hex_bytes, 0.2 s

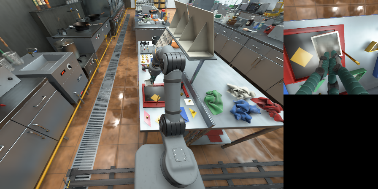R 94 569 663, -5 97 23, -62 -21 75, 8. Base. Camera 1511, 0 75 66, 100 0 0

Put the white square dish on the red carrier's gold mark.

8825868378BD8F4397FF3800800800
